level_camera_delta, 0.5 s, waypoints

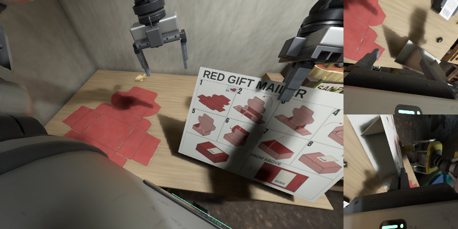R 269 189 205, -18 87 -46, -31 -50 -81, 3. L -17 191 335, 22 97 -1, 97 -22 -1, 110. Base. Head 26 52. Camera 479, 0 79 62, 100 0 0

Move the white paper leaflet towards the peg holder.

R560498465499541500497 L500500500 B500500500
